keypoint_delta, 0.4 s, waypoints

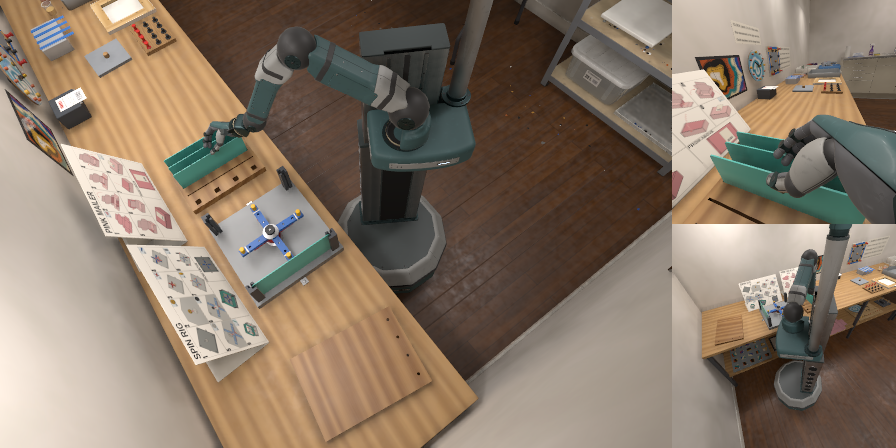R -536 1149 848, -58 70 -42, -59 0 81, 20, tips 15 29 125, 24 64 125, 6 64 125. Base. Camera 2100, -7 90 42, 100 8 0

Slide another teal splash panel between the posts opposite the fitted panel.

R500537504498499500499500501t500500500i500500500m500500500
